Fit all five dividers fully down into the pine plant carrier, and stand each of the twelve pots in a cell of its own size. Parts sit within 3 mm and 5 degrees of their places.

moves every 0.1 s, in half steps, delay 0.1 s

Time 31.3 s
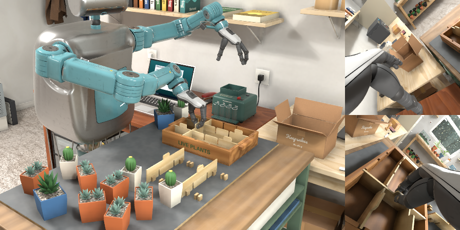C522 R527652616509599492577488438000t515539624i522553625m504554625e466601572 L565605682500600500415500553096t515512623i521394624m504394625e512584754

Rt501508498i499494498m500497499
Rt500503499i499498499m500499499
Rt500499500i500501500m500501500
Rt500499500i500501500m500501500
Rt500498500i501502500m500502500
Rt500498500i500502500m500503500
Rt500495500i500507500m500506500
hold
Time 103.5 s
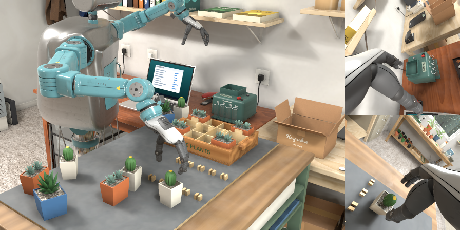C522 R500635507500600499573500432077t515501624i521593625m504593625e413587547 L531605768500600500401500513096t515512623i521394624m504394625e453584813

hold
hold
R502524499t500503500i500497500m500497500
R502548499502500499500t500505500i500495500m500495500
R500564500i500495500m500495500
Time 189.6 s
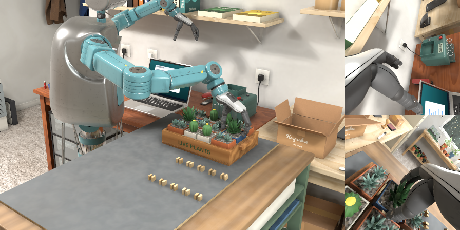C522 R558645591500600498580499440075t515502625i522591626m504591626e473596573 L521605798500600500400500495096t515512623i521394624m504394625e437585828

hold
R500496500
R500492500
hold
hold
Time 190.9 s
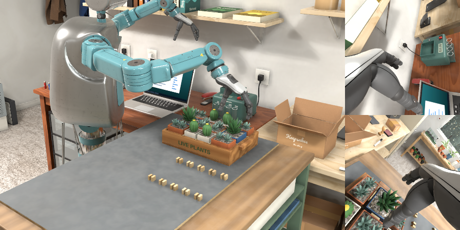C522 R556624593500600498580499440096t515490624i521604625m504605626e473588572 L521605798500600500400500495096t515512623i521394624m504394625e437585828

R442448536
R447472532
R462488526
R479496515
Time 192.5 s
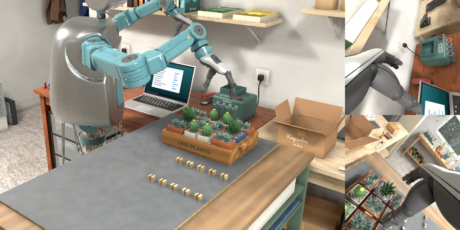C522 R544614601500600498580499440096t515490623i521604625m504605626e471586570 L521605798500600500400500495096t515512623i521394624m504394625e437585828

done
